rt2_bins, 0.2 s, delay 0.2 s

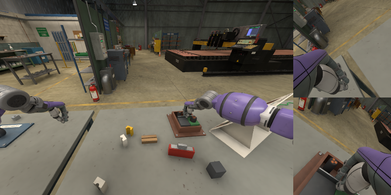R 637 -313 83, 3 1 -100, 100 2 3, 1, tips 15 38 125, 24 55 126, 6 55 126, -10 43 55. L 560 380 169, 0 0 -100, -100 4 0, 0, tips 15 -44 124, 24 -53 126, 6 -51 125, -10 -41 60. Base. Head -5 31. Camera 163 -7 520, 86 -7 -51, -8 -100 0

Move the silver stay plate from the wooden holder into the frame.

0 128 128 128 128 128 128 214 128 124 128 128 132 128 128 132 128 128 128 132 128 128 128 128 128 128 255 128 128 128 128 128 128 128 128 128 128 128 128 128 128 128 128 128
